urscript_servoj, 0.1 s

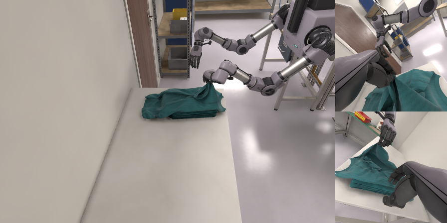R joints 42 7 78 51 -98 -56, 624 -191 1007, 6 16 -98, 34 93 17, 44, tips 15 17 125, 23 76 126, 5 76 125, -13 77 122, -34 77 110. L joints 33 -6 93 52 -101 -55, 567 55 1023, 7 -34 -94, -17 92 -35, 0, tips 13 -48 121, 21 -57 126, 5 -57 125, -11 -50 122, -29 -52 110. Torso joints 504. Base. Camera 825 1248 1868, 3 -74 -67, -100 2 -6
servoj([0.7246, 0.1271, 1.3664, 0.8906, -1.7128, -0.9814]) # right
rq_move(138) # right
set_thumb([0.015, 0.017, 0.125]) # right
set_index([0.023, 0.076, 0.126]) # right
set_middle([0.005, 0.076, 0.125]) # right
set_ring([-0.013, 0.077, 0.122]) # right
set_little([-0.034, 0.077, 0.110]) # right
servoj([0.5788, -0.0968, 1.6179, 0.9041, -1.7673, -0.9572]) # left
rq_move(255) # left
set_thumb([0.013, -0.048, 0.121]) # left
set_index([0.021, -0.057, 0.126]) # left
set_middle([0.005, -0.057, 0.125]) # left
set_ring([-0.011, -0.050, 0.122]) # left
set_little([-0.029, -0.052, 0.110]) # left
set_torso([0.504])
set_base([0.000, 0.000, 0.0000])

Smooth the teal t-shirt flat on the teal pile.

servoj([0.7263, 0.1215, 1.3633, 0.8878, -1.7097, -0.9815]) # right
set_middle([0.005, 0.077, 0.125]) # right
set_ring([-0.014, 0.077, 0.122]) # right
servoj([0.5820, -0.0901, 1.6163, 0.9085, -1.7683, -0.9572]) # left
set_thumb([0.021, -0.080, 0.100]) # left
set_index([0.019, -0.032, 0.114]) # left
set_middle([0.005, -0.044, 0.119]) # left
set_ring([-0.011, -0.051, 0.122]) # left
set_base([-0.009, -0.028, 0.0000])
